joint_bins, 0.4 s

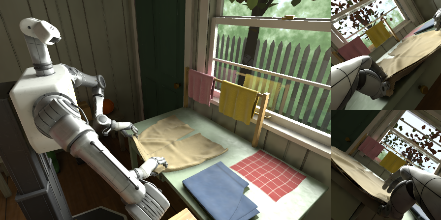R joints 36 49 -108 108 -62 -76 125, 458 -117 824, 64 21 -74, 71 23 67, 42, tips 14 22 134, 25 80 135, 6 80 135, -12 81 131. L joints 38 61 -113 127 -46 -78 119, 404 197 838, 40 -7 -91, -90 16 -40, 0, tips 20 -55 129, 23 -68 137, 5 -60 134, -11 -57 132. Torso joints 797. Base. Camera 184 -872 1598, 34 82 -46, 92 -40 -2

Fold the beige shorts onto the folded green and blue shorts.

124 131 127 133 124 125 126 115 128 127 128 128 129 128 128 129 128 128 129 128 128 128 128 128 128 128 128 0 128 128 128 128 128 128 128 128 128 128 128 128 128 128 128 128
